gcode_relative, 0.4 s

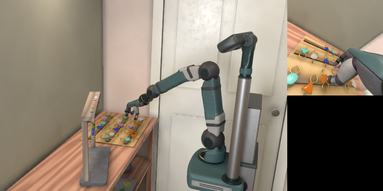R 554 -127 114, 14 0 -99, 93 -33 13, 24, tips 15 20 124, 15 74 125, 7 44 74. Base. Camera -97 1491 798, 32 -90 -30, -94 -34 3

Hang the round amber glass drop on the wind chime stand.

G91 G1 X11.6 Y-102.8 Z-23.7 A13.7 B4.0 C-24.9 S24.7
